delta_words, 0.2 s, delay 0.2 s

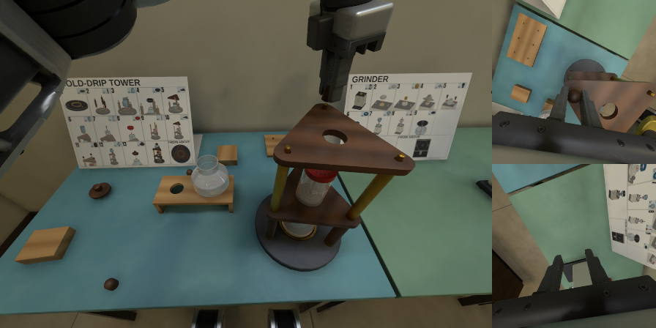R 482 148 319, 17 99 -1, 4 0 100, 38. L 150 144 321, 17 99 4, 24 0 -97, 21. Base. Head 0 46. Camera 495, 0 72 69, 100 0 0

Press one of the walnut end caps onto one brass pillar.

L down 28 close 20 B500500500 E500500
